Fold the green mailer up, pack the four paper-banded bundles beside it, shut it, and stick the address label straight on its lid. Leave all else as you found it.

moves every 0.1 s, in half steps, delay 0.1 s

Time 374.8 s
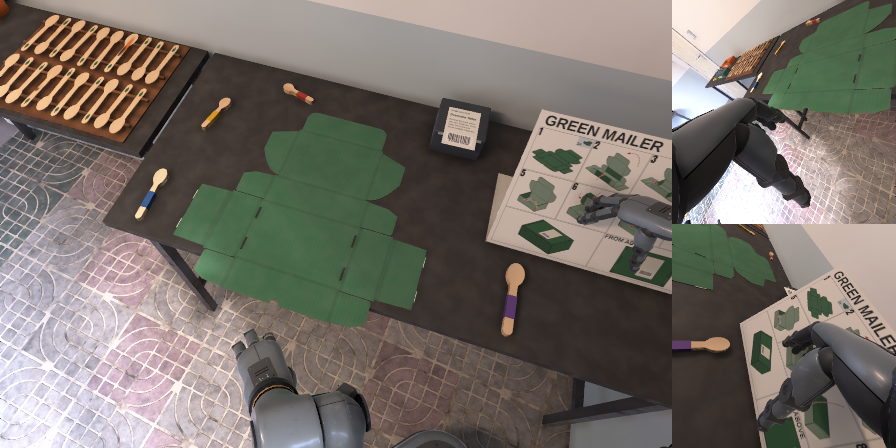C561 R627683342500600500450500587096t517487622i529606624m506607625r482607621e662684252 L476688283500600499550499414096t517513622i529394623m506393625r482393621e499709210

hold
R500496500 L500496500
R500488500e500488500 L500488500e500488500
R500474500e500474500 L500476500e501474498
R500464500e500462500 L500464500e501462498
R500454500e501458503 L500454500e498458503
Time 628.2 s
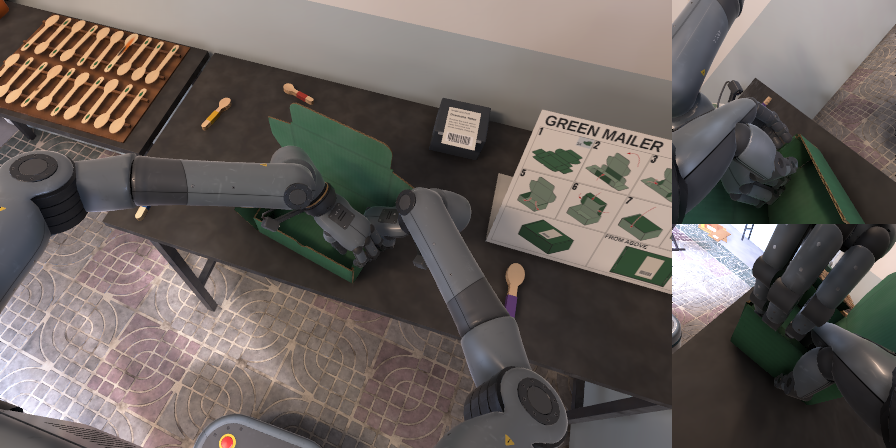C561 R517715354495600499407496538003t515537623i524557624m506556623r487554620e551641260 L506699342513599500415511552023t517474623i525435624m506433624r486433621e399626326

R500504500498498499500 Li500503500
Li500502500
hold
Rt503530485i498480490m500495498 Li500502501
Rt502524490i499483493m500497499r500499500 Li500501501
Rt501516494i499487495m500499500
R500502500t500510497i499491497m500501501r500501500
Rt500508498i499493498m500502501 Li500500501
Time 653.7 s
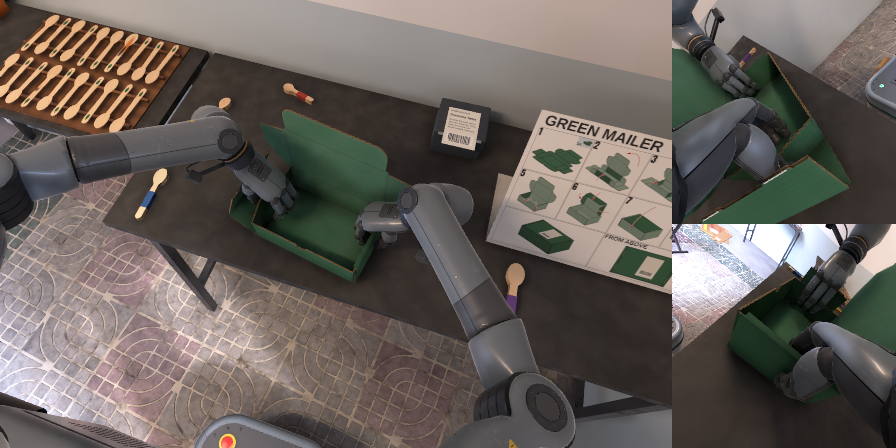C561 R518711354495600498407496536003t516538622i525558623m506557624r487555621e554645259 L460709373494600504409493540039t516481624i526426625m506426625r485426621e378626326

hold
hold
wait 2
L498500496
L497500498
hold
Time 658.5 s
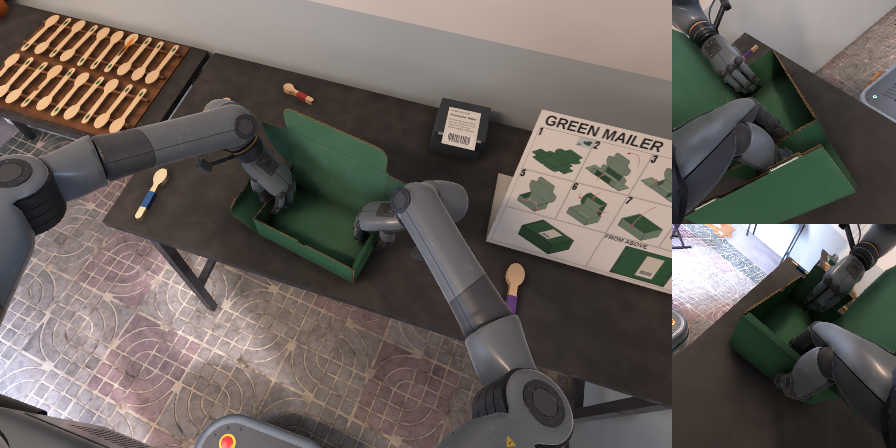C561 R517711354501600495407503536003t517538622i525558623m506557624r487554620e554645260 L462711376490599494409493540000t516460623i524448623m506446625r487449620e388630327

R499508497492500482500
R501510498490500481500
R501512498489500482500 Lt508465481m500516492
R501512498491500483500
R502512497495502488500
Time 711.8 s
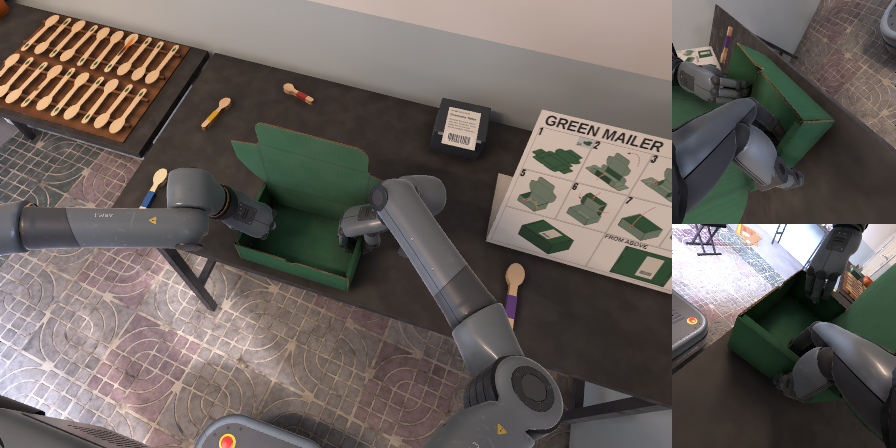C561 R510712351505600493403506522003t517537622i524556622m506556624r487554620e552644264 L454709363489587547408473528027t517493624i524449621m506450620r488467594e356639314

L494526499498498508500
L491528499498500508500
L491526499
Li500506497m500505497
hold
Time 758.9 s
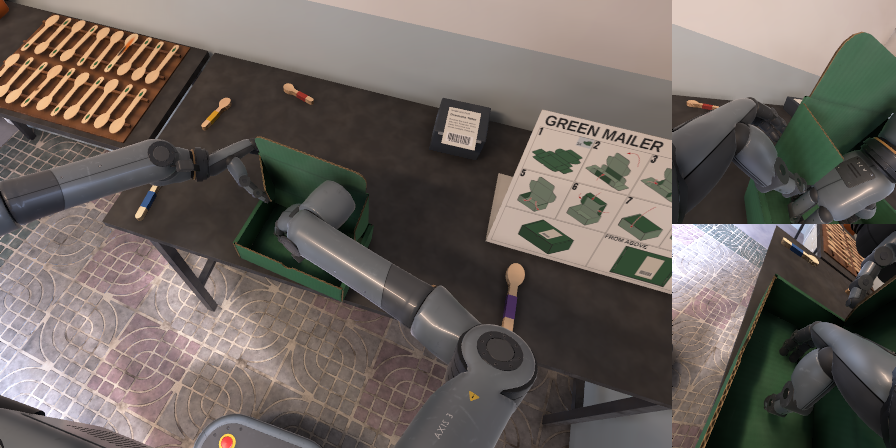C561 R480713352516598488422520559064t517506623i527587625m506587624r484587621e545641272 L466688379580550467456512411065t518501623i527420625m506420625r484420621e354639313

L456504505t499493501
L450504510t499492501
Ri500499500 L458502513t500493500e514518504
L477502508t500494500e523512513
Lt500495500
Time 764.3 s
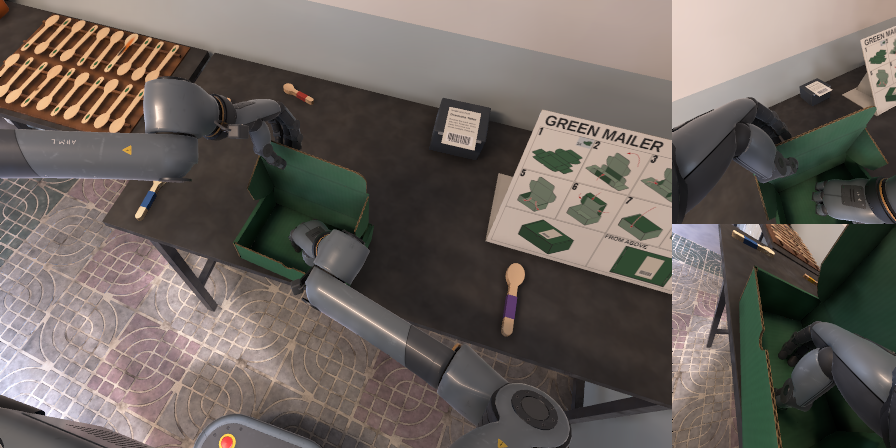C561 R484715347500600500448500585048t517515624i526579625m506579625r485579621e555649255 L476655370537591484460500409023t517473624i525433625m506434625r486432621e361603318

R506520494 Lt500496500i500505500m500505500r500504500
Rt498500500m500502501 Lt500496500i500505500m500506500r500504500
Lt500495500i500505500m500506500r500504500
Lt500495500i500505500m500506500r500504500
Lt499495500i500505500m500506500r500504500
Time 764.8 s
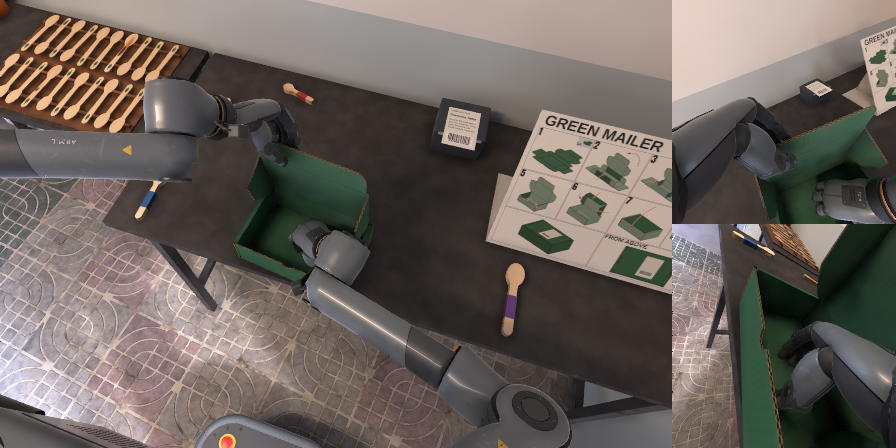C561 R484715347500600500448500585048t517514623i526579625m506579624r485579621e555649255 L476655370537591484460500409010t517468624i525440625m506442625r486438621e361603318

Lt499495500i500505500m500505500r500504500
Lt500495500i499505500m500501500r500504500
Lt501492497i500504498m500503498r501508500
Lt503478491i499510495m500507496r501509500
Lt505466482i499517490m500512493
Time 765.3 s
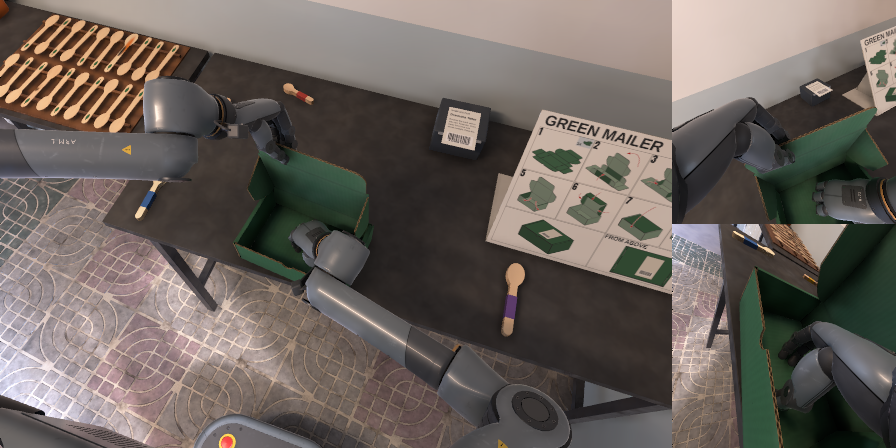C561 R484715347500600500448500585048t517514623i526579625m506579624r485579621e555649255 L476655370537591484460500409000t517463624i524447625m506446625r487445621e361603318

Lt506464480i499519490m500513493r501507497
Ri500499501 Lt506464480m500513493r501508496
hold
hold
hold
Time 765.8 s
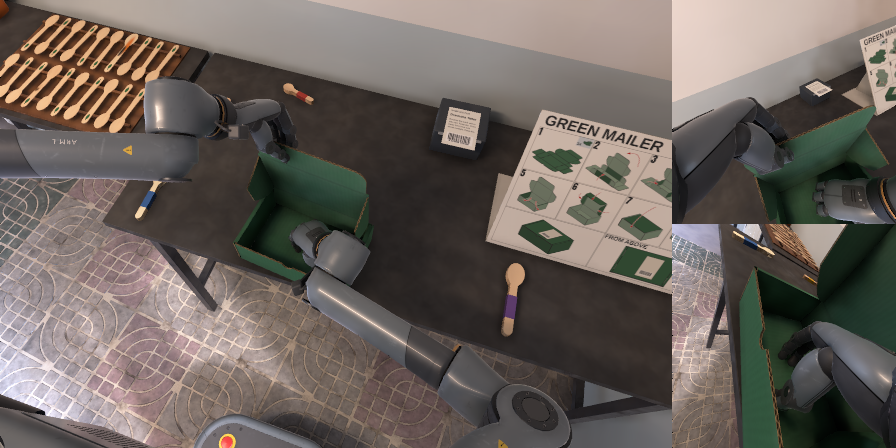C561 R484715347499600501448499585048t516514623i526579625m506579625r485579621e555649255 L476655370537591484459501409000t516461623i524448623m506447625r487447622e361603318

hold
L499502497
Ri500500499
hold
hold
L498504496513500494500
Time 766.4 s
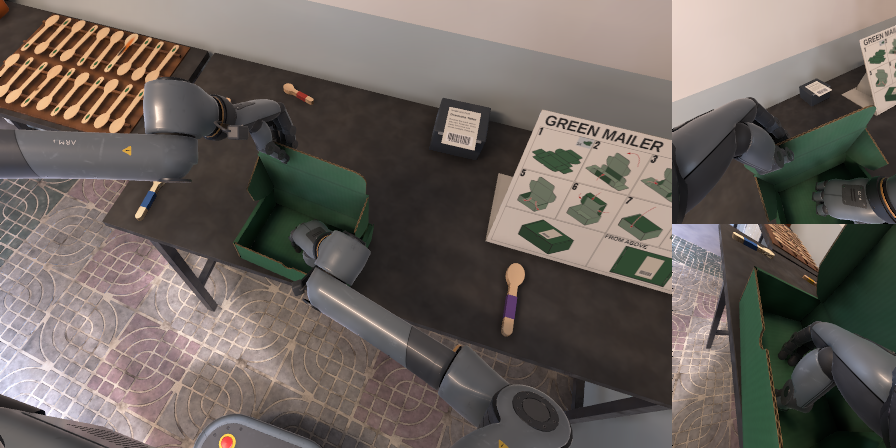C561 R484715347499600501448499585048t516514623i526578625m506580625r485579621e555649255 L476655370537591484459501409000t516461623i524448623m506447625r487447622e361603318

L497506494528498488500
Rm500501501 L494508490531498486500
Rt499500501 L496508491532500484500
Rm500500501 L495510493534500485500
L495512493534498485500
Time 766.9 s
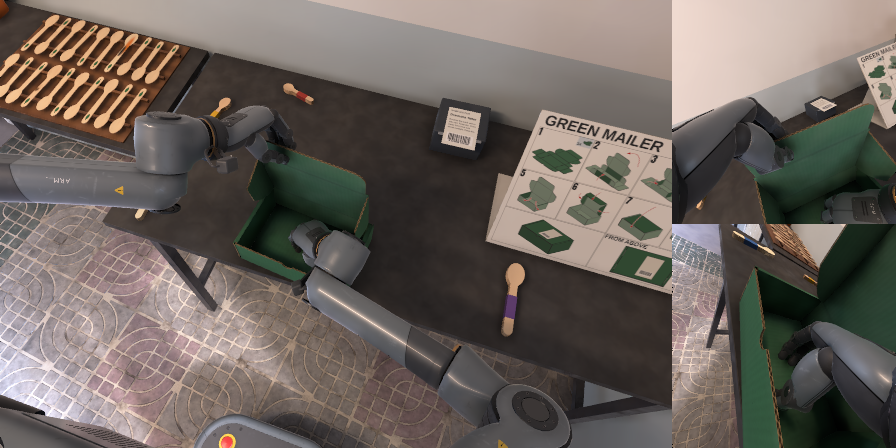C561 R484715347500600500448499585048t516515624i526579624m506580625r485579621e555649255 L475655369548588507461529413000t517460623i524447624m506447625r487448621e353614315

Rt499500500 L495514493532498484500
L497518494532500484500t506467482i498522489m500513493e501572498
Re489498519 L497520494534500485500
L497524494534498485500
Rm500499500 L498526496532498484500
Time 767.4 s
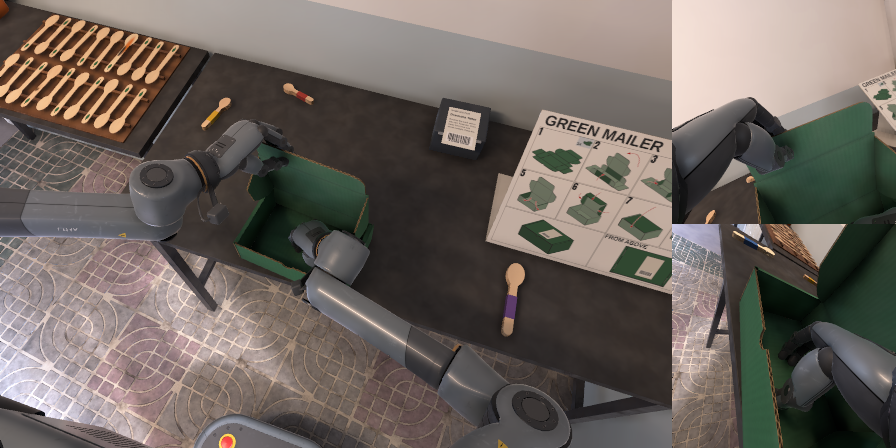C561 R484715347500600501447500585048t516515624i526579624m506580625r485579621e555648255 L475656368559575531466557425000t518459622i524445625m506447625r487449621e349627312

L497530498531498486500
Rt500499500 L499532502533498487500
L499536506533498487500
L499540509531498486500t504469483i498524488r500507497e533574487
Rm500498499 L501544510531498486500t504468482i498523489r500505498e537558496
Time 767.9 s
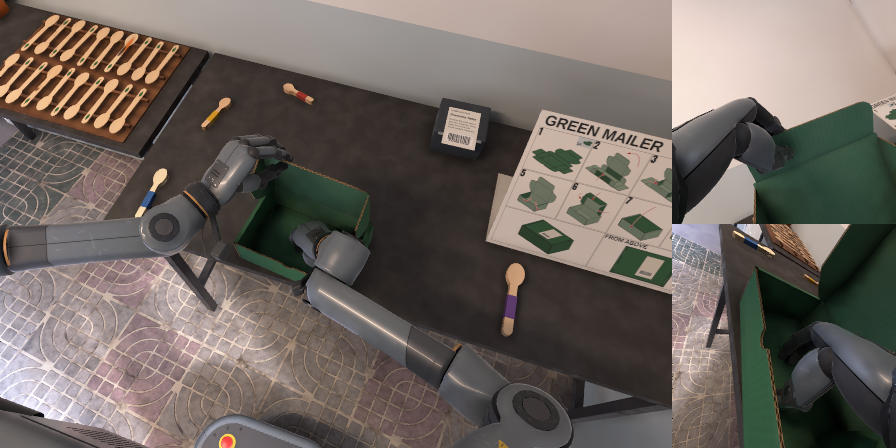C561 R484715347500600501448499585047t516515624i526579624m506580625r485579621e555648256 L474658366568552552476582448000t518458622i524444625m506447625r487449621e349648305

Rm500497499 L502548513531500486500
Rt500497500 L502550513531500486500
Rm500500501 L503550515530500487500
Rt500496500 L503550515530500487500
Rt501496500m500501500 L504548514529500486500
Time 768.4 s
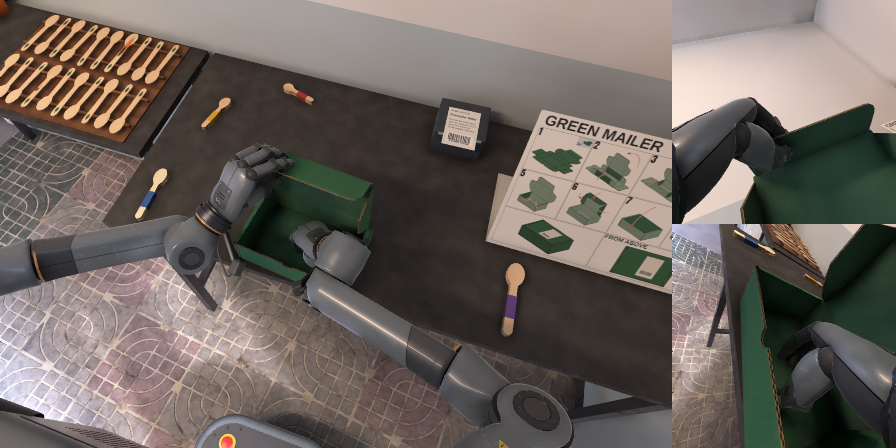C561 R484715346500600500447500585045t516516623i526578624m506578624r485579621e555648256 L475663367573522564490597478000t517458622i524445625m506445625r487446622e354657304

Rt501495500i500501501 L501542510523500488500
Rm500502500 L499524502501500498500t506466481i498520490m500515493r501510496
L496506495478500510500
L492494491465500517500
Ri500503500 L493490489463500516500
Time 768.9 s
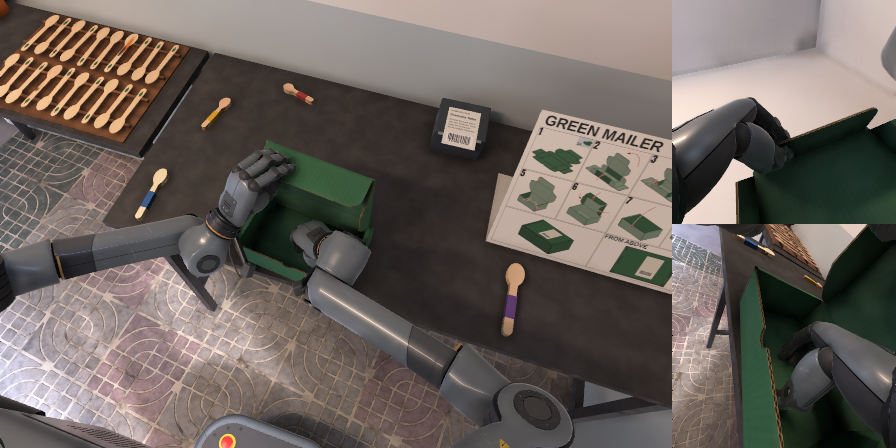C561 R484715347499600501447499585047t517515623i526577625m506579624r485579621e555648255 L475667368574511567495599490000t516459623i524446624m506445626r487444623e358660305

Rt500496501 L492492491464500514500
L492490493464500514500
Ri500503500 L493488496464500514500
L496490495467500513500
L497496498479500509500
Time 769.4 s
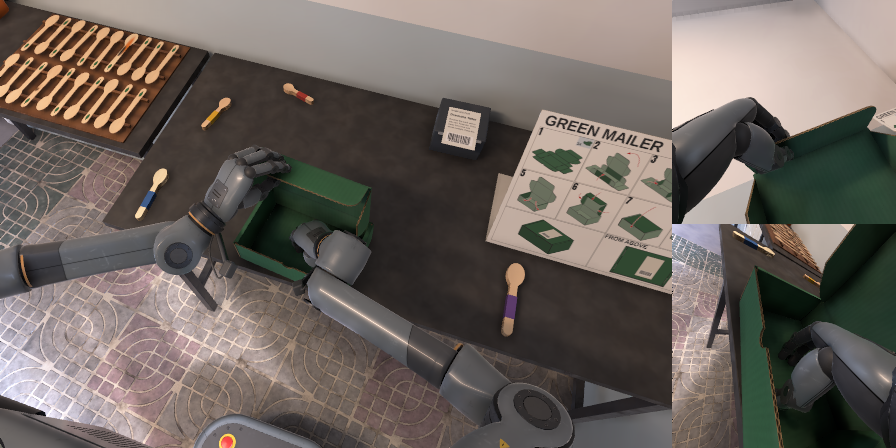C561 R484715347500600500447500585047t517515624i526579625m506579624r485579621e555648256 L474662364570541558482590460000t517459623i524447624m506446626r487446622e349656301

Lt507465480m500513493
Rt499495500
hold
Rm500500501
R503518502500496500500i500502501 L498508508498496499500
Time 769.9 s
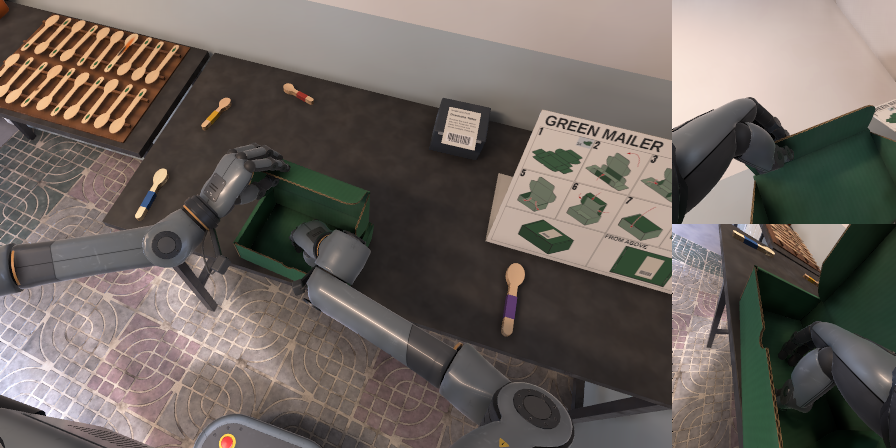C561 R484715347500600500447500585048t517515623i526579624m506579624r485579621e555648256 L473661363569548554478585453000t517459623i524446624m506446625r487447622e348654301

R504518509500494500500t499495501m500500501 L497508512498494499500
R505518512498494499500 L497508517497492501500
R505518512498492499500i500502500m500501500 L496508519497492501500
R506516513499492497500t498498500 L494508518497492501500
R506516513499492497500t497499500 L494508518498490499500
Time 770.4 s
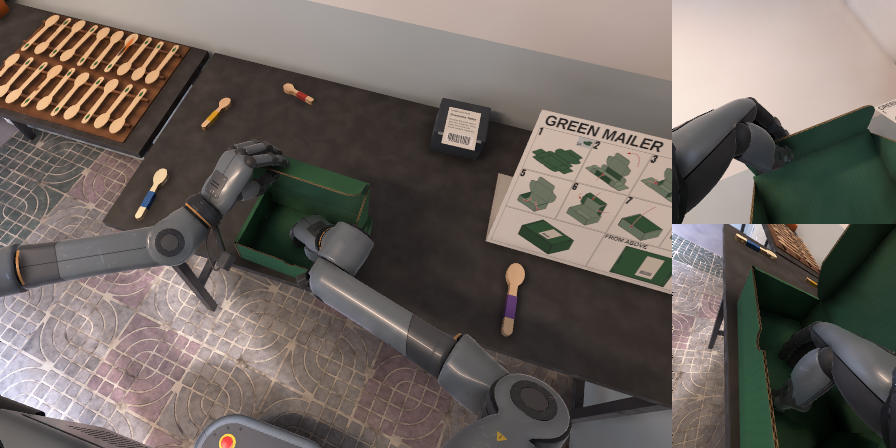C561 R485715350499600500443500582051t518512624i527580625m506578625r485579621e554646258 L473661366566548558480585452000t517459623i524446624m506446625r487447622e349655301

R505516512500492500500t499502500i500498500 L497508517498490499500t506464479i498519491r500507497e527508518
R505514512500494500500t500508499i500495499m500498499 L496508514497492501500
R503514506t500513498i499492499m500496499 L496508511
Rt500515498i499492499
R501514498500498500500t500512499i500497500m500499500
